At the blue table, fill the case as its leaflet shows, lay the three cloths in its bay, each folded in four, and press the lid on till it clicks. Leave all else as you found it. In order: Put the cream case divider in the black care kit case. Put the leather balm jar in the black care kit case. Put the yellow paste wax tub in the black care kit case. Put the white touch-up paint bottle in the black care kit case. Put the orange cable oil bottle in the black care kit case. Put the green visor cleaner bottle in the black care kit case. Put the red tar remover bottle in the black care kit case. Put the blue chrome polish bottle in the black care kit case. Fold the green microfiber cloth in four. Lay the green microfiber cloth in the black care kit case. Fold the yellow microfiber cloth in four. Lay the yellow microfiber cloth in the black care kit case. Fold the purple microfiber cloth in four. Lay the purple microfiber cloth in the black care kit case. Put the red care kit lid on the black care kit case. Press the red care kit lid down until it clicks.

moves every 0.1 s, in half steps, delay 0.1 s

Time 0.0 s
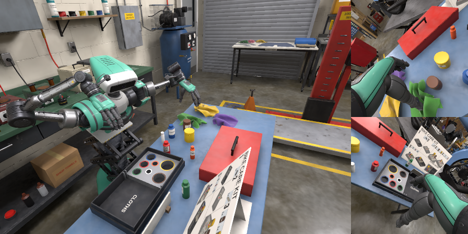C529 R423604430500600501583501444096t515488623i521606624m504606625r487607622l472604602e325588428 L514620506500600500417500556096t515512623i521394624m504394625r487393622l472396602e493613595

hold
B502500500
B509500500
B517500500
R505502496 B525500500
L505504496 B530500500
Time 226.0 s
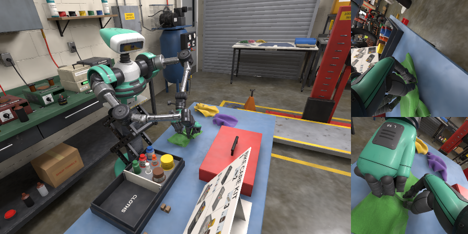C529 R513662477489599508557500582002t515532625i524547625m507550626r490541566l479539560e425613462 L498661487527595482557500582000t513465625i524453625m506452626r490460564l479460558e514572585

R499478498t504534486i495486494m498487492 L500478500r500500497l501499498
R500470500r500500497l501501497 L500470500l501499498
R498468501r500500497l501501497e501482491 L498466501r500500497l501499498
R498470501 L498468501l500500498
R500472500r500500497l500500498 L500472500r500499497l500500498
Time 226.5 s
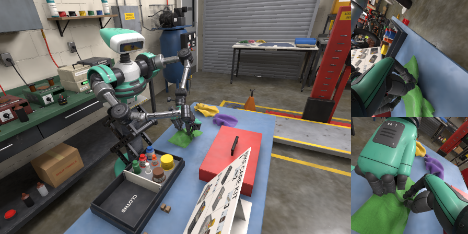C529 R513655477489599508557500582000t514535625i524548625m508550625r490541561l479540555e425611460 L498654487527595482557500582000t512464625i522453625m506452626r490459560l479459554e514569587

R500478500t504532486l500500498 L500478500l500500498
R500484500r500501497l500500498 L500484500r500499498l500500498
Rl500501498 L500492500r500499498l500499498
Rr499501498 L500496500
Rr499501499 Lr499499499
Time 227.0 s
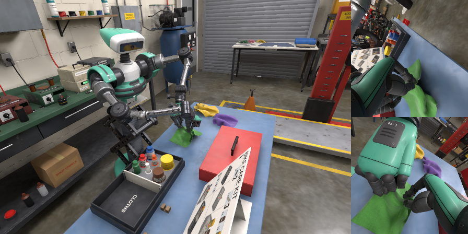C529 R513651477489599508557500582000t514535625i524548625m508550625r491541557l479541552e425609460 L499650487527595482557500582000t512464625i522453625m506452626r490458557l478459551e514567589

Rr499501499l500501499 Lr499499499
R500498500
R500494500r500501499 L498496501
R500488500 L498488501
R500478500 L499478503
R500468500r500501500e499494498 L499470503e496482508
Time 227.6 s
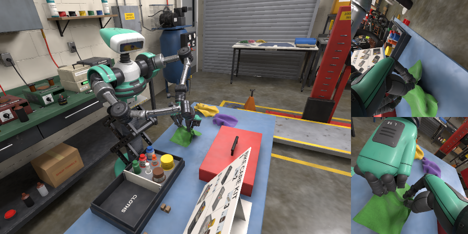C529 R513649477489599508557500582000t514535625i524548625m508550625r490543556l478542551e425608459 L498648487527595482557500582000t512464625i522453625m506452626r490457556l478458551e514567589

R500460500e504484494 L498460501
R500452500 L498452501
R499446498 L498448501
R497448499 L496448501
R499448496 L496446499
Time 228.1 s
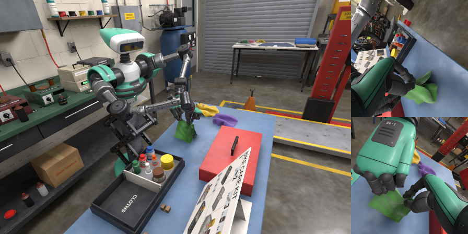C529 R513637477489599508557500582000t514535625i524548625m508550625r490543556l478542551e426604458 L498636487527595482557500582000t512464625i522453625m506452626r490457556l478458551e514563592

R499448496 L495448498e493478505
R496448495 L493448494
R493448492 L491448493
R492448490 L491450493
R492448490 L491448493
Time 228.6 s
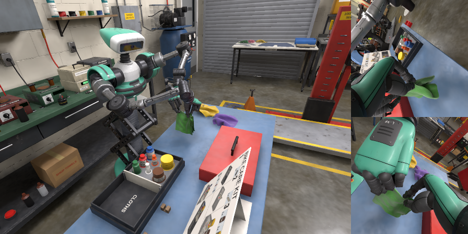C529 R512623475489599508557500582000t514536625i524548625m508550625r490543556l478542551e427598457 L497622486527595482557500582000t512464625i522453625m506452626r490457556l478458551e512558594

R494450489 L491448493e490478495
R492450490 L490450491
R493454492 L493456492
R495462491 L493462494
R498472494 L494472496
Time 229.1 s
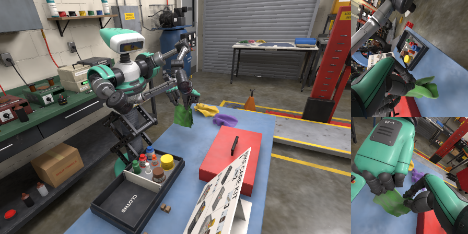C529 R510611473489599508557500582000t514536625i524548625m508550625r490543556l478542551e428592456 L495609483527595482557500582000t512464625i522453625m506452626r490457556l478458551e510554593

R499482496 L495480498
R499490498 L497490499
R499496498
hold
hold
hold
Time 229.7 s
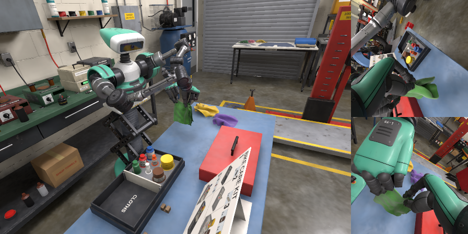C529 R510607472489599508557500582000t514536625i524548625m508550625r490543556l478542551e428590457 L494606482527595482557500582000t512464625i522453625m506452626r490457556l478458551e510552592

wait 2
B500499500
B501493500
B502484500
L497500497 B503473500
B505464500
B506456500
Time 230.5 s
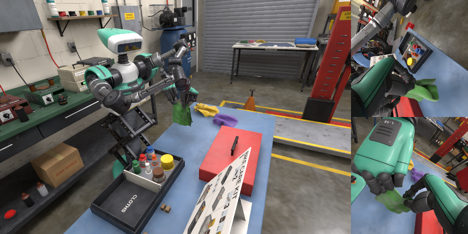C529 R506607465488599508557500582000t514536625i524548625m508550625r490543556l478542551e425590451 L491606476526595481557501582000t512464625i522453625m506452626r490457556l478458551e507552587

B506449500
B507444500
B508439501
B508436500
B508433500
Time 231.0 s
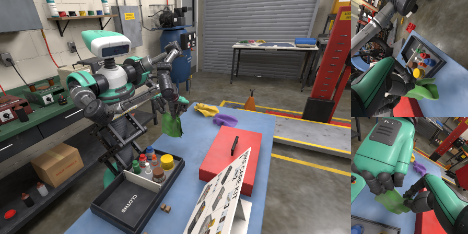C529 R492607439489599508557500582000t514536625i524548625m508550625r490543556l478542551e412590426 L477605449526595481557500582000t512464625i522453625m506452626r490457556l478458551e494552562

B509433500
B509434500
B508437500
B507440500
B507445500
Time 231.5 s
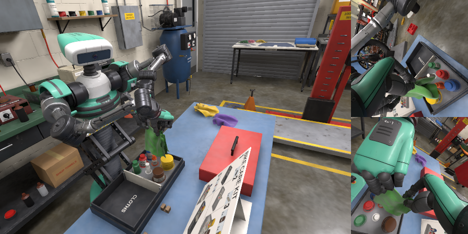C529 R476607406489599508557500582000t514536625i524548625m508550625r490543556l478542551e396590394 L461606417527595482557500582000t512464625i522453625m506452626r490457556l478458551e478552530

B506452500
B505460500
B504468500
B503477500
B502487500
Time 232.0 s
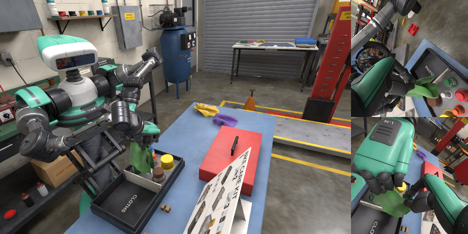C529 R465607386489599509557499582000t514536625i524548625m508550625r490543556l478542551e385590372 L450606396527595482557500582000t512464625i522453625m506452626r490457556l478458551e466552508

hold
hold
hold
hold
hold
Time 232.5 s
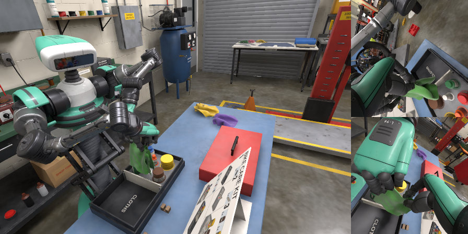C529 R465607385489599508557500582000t514536625i524548625m508550625r490543556l478542551e383590369 L450605396526595482557500582000t512464625i522453625m506452626r490457556l478458551e465552505

R497500499 L499500498
R500500500 L500500500
hold
hold
hold
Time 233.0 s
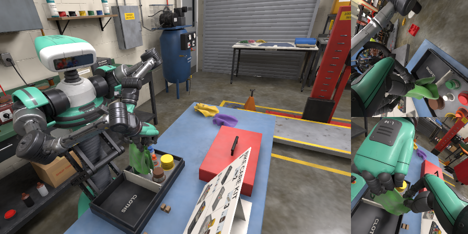C529 R465607385489599508557500582000t514536625i524548625m508550625r490543556l478542551e383590369 L449606395527595482557500582000t512464625i522453625m506452626r490457556l478458551e465552505

hold
hold
hold
hold
hold
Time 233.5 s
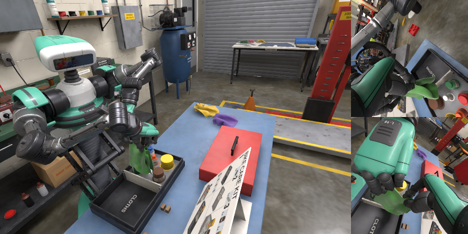C529 R465607385489599508557500582000t514536625i524548625m508550625r490543556l478542551e383590369 L449606395527595482557500582000t512464625i522453625m506452626r490457556l478458551e465552505

R498504501500496500500 L496504499500498500500
R497512499500494500500 L495512498500496500500
R495522498500492500500 L492522495500494500500
R492530495500492500500 L488530491500492500500
R489536493500492500500 L486536490500490500500
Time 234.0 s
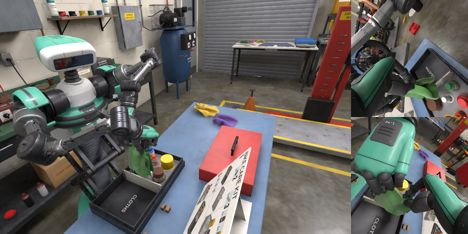C529 R464611384488599508553500585000t514536625i524548625m508550625r490543556l478542551e383591369 L448609394527595483554500584000t512464625i522453625m506452626r490457556l478458551e464552504

R489540493500492500500 L484542491500490500500
R490542495500492500500 L486544492499490498500e488488479
R492544496500492500500 L486544492499492498500e488488479
R494544496 L490544495500496500500e493498481
R494542496500498500500 L492544496e496502484
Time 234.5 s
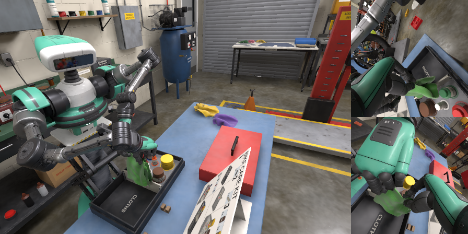C529 R461622383488599507547500588000t514536625i524548625m508550625r490543556l478542551e381597368 L445620392529594485547500588000t512463625i522453625m506452626r490457556l478458551e462550498

R495544498 L493544498e498506484
R496540495 L492540496
R491534486 L489534487
R487524475 L485526478
R483514466 L480518469
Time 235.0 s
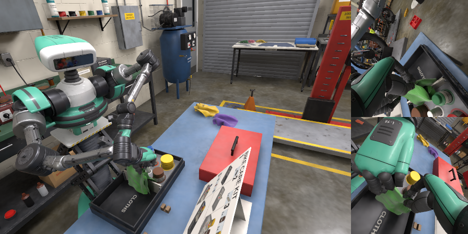C529 R459632381488599507547500588000t514536625i524548625m508550625r490543556l478542551e378602368 L443631389529595485547500588000t512463625i522453625m506452626r490457556l478458551e461552493

R480510463 L477512461
R479510461 L477512461e494528462
R479514461 L478514463e494526466
R482520464 L481520466e489520466
R484524468 L481524466e486520462
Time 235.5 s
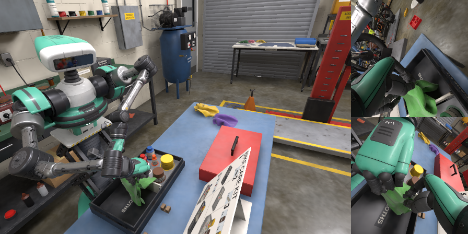C529 R454636371488599507547500588000t514536625i524548625m508550625r490543556l478542551e374604365 L438635380529595485547500588000t512463625i522453625m506452626r490457556l478458551e459558484

R485528469 L480528469e492530467
R485532471 L481532473e496542472
R488532473 L484534474
R488534474 L487536477
R488540479 L486540480
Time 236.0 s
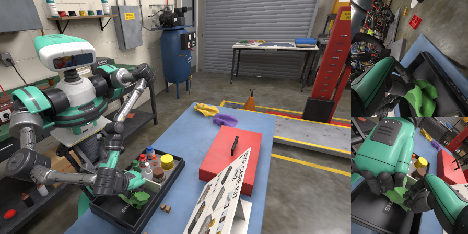C529 R450645363488599507547500588000t514536625i524548625m508550625r490543556l478542551e371605365 L434643372529595485547499588000t512463625i522453625m506452626r490457556l478458551e457566475

R491538480 L486540480
R491536482 L489538481
R493532486 L490534484
R494522489 L492524490e498530490
R497514492 L493516494e502528495
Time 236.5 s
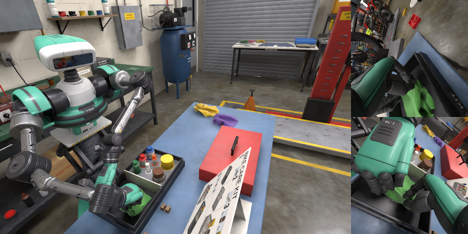C529 R447655358488599507547500588000t514536625i524548625m508550625r490543556l478542551e370608365 L431653367529595485547499588000t512463625i522453625m506452626r490457556l478458551e454573469

R499508496 L497508497e501516497
Le500504500
R500498500
hold
L498500501
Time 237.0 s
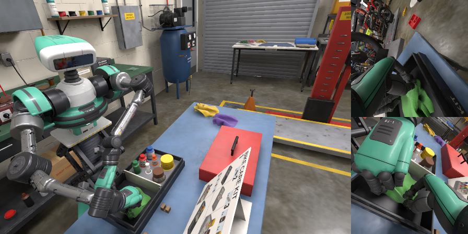C529 R447656358488599507547500588000t514536625i524548625m508550625r490543556l478542551e370609365 L431655366529595485547500588000t512463625i522453625m506452626r490457556l478458551e454577468

Rt504529488i495488494m497490494r500500501l500500501 Lt506471488i498511495m499512493r500500501
R500496500t502515494i499502500m498499498r500499502l501498502 L498498501t504485494i501501499m500501497r500500503l501502502e503508503
R500494500t501499498i501510500m499509500r500499505l500499504 L498496501t503501498i501488501m501488499r500502508l501502506e507514506
R501494502t501493500i503510500m500513501r500498505l500498505 L500494500t502508500i500484501m501484500r500501506l500502505e507514506
R501494502t500490500i503516500m499514501l500499504 L500496500t502511500i500484501m500485500
Ri501509500m499508501r500500502l500500502 L500496500t500509501i499490500m500492501r500500502l500500502
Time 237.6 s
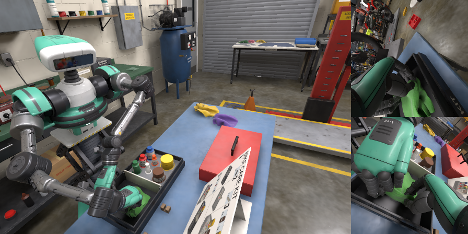C529 R447656357488599506547500588006t515536623i523557625m507557624r490542560l478540555e370609365 L430654366529595485547500588004t515463623i524445625m506442625r490459562l479461556e455579469

R500496500t500497500i501503500m499503500r500500502l501500502 Lt500503500i499496500m500498500r500500502
Rm500499500r500500502 Lm500501500r500500502l501500502
Rt500501500r500500502 Lr500500502
Rr500500502l500500502 Ll500500502
L500498500r500501501l500500501
hold
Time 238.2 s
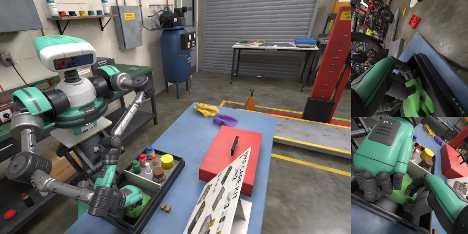C529 R447655357488599507547500588020t515529624i524564626m506564625r490541565l478539559e370608365 L431654366529595485547500588021t515471624i523435625m506435625r490459566l478461559e455579469

Rr500499501
R501500502
hold
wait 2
R500492500 L498490501
R500484500 L499480503
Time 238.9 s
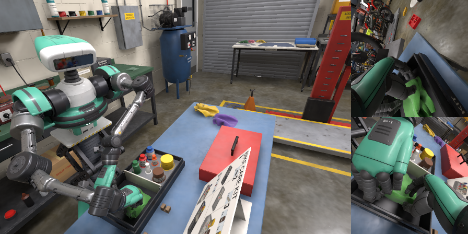C529 R447655358488599507547500588020t515529624i524564626m506564625r490540566l478540560e370608365 L430654366529595485547500588021t515471624i523435625m506435625r490460566l478461559e455579469

R500472500 L499466503
R500464500 L499456503
R498456501e497478491 L502446510500498500500
R498450501 L503444520501496502500
R494448502499506498500 L511448536499492504500
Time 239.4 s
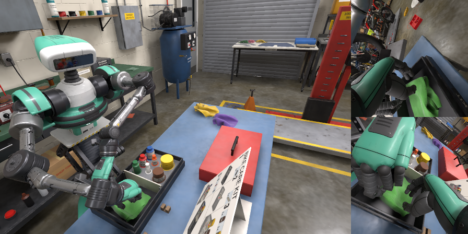C529 R447646357488599506547500588020t515529624i524564626m506564625r490540566l478540560e370605364 L431643368529595485546500589020t515471624i523435625m506435625r490460566l478461559e456574471

R491452503499512496500 L519456551499488509500e526466548
R486458503497516497500 L524458559500484511500
R484460504496520495500 L525462563502484510500
R482464504496522495500 L525464563502484510500
R481464505496520495500 L527466562502484510500
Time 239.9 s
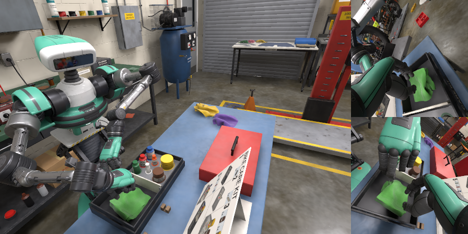C529 R444634358492600505558500581020t515529624i524564626m506564625r490540566l478540560e362603360 L436631382523597488535504594020t515471624i523435625m506435625r490460566l478461559e463566485

R482464504496520495500e475498490 L527466562502484510500e518480568
R482464504496520495500e457494488 L526466565502484510500e515480569
R483464506496522495500 L525464563501484508500e512482572
R481468505496520495500 L525468561501484508500e510494569
R486468503496516495500 L521470552501488508500e505492560
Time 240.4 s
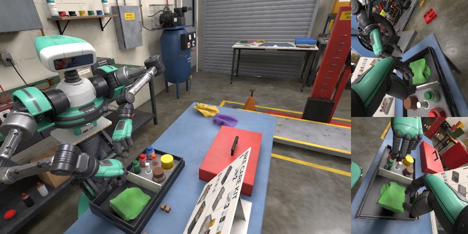C529 R440625360497600502573501568020t515529624i524564626m506564625r490540566l478540560e350602356 L443622399516598490520506598020t515471624i523435625m506435625r490460566l478461559e468562504

R489474504499514496500 L517476541501490508500
R491484503499510498500 L511484530502492506500
R494488500499506498500 L508486521
L505494509501498502500
L501498502500498500500
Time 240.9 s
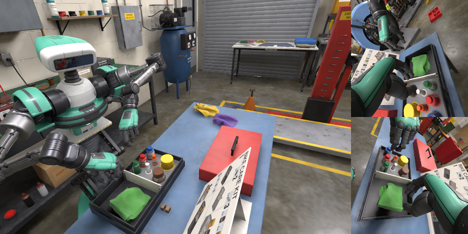C529 R438620360500600500579500561020t515529624i524564626m506564625r490540566l478540560e344601355 L446617408512599492512507599020t515471624i523435625m506435625r490460566l478461559e469560516

R500500500 L500500500
hold
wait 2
B500502500
B499506500
B499513500
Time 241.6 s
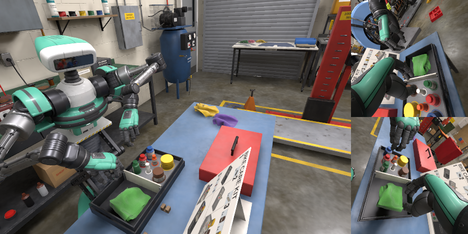C529 R438620360500600501579499561020t515529624i524564626m506564625r490540566l478540560e344601355 L446617408512599492512507599020t515471624i523435625m506435625r490460566l478461559e469560517

B498520500
B497526500
B497532500
B497538500
B496543500
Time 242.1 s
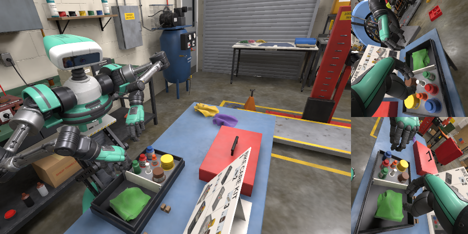C529 R443620370500600501579499561020t515529624i524564626m506564625r490540566l478540560e350601365 L452617419512599492512506599020t515471624i523435625m506435625r490460566l478461559e475560527

B495548500
B495553500
B494556500
B494559500
B494561500
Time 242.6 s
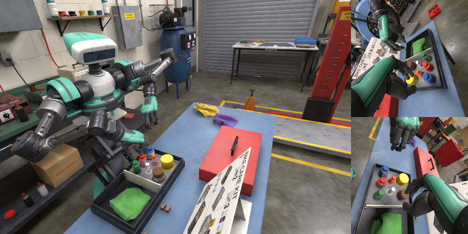C529 R456620394500600501579499561020t515529624i524564626m506564625r490540566l478540560e363601388 L465617442512599492512507599020t515471624i523435625m506435625r490460566l478461559e488560550

B494563500
B494564500
B494564500
B493563500
B493562500
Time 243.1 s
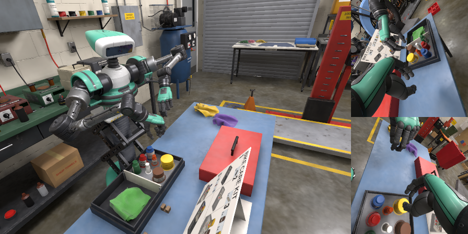C529 R473620424500600501579500561020t515529624i524564626m506564625r490540566l478540560e379601418 L482617472512599492512507599020t515471624i523435625m506435625r490460566l478461559e504560580

B494560500
B495558500
B495554500
B495550500
B495546500
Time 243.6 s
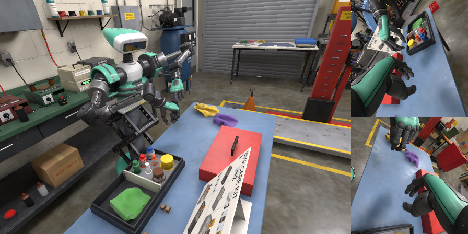C529 R488620452500600500579500561020t515529624i524564626m506564625r490540566l478540560e394601446 L497617500512599492512507599020t515471624i523435625m506435625r490460566l478461559e520560608

B496541500
B497535500
B497529500
B498523500
B498516500
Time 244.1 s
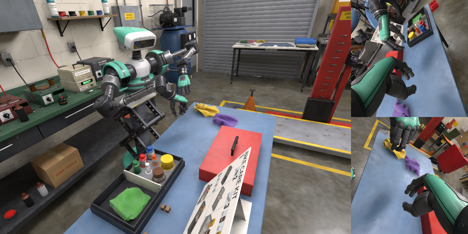C529 R499619471500600500579500561020t515529624i524564626m506564625r490540566l478540560e405601465 L507617519512599492512507599020t515471624i523435625m506435625r490460566l478461559e530560627

B499510500
hold
hold
hold
hold
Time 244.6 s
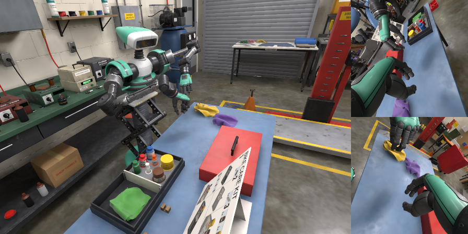C529 R501620475500600500579500561020t515529624i524564626m506564625r490540566l478540560e407601469 L509617523512599492512507599020t515471624i523435625m506435625r490460566l478461559e532560631

hold
R505502509500504500500t500499500i500501500m500502500 L505502509499498503500t500502500i500498500m500498500
R510506516502508499500t500495500i500505500m500505500 L514506514499494503500t500505500i500495500m500495500
R516510526504512501500 L523512521499488504500
R523512534504518501500 L530514529498484507500
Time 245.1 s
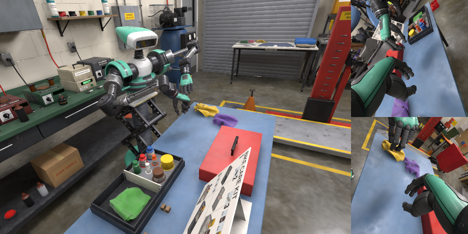C529 R502620476500600501581499559023t515528624i524565626m506566625r490540566l478540560e407601469 L511618524511599492510507599024t515473624i523433625m506434625r490460566l478461559e532561633

R531516544506524500500 L540518539497480510500
R537520555506528500500 L547522547497476510500
R539524560509530501500 L551526552498474511500e495518562
R539524560509532501500 L553528553498474511500
R541524560508534499500 L555526552498474511500
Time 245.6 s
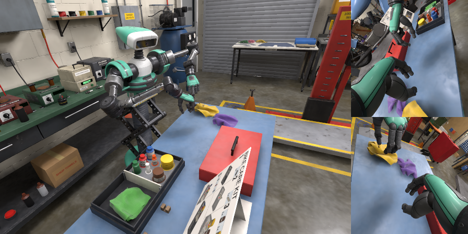C529 R510625488500600507592497539030t515524624i524569626m506569625r490540566l478540560e410605470 L521623535504600491489509599030t515476624i523430625m506430625r490460566l478461559e532566646

R542526561508534499500 L553528553498474513500
R541524560508532499500 L553526553498474511500
R539524560508532499500 L553526553498474511500
R540524562509534501500 L553526553498472511500
R540524562509534501500 L554528555498472511500
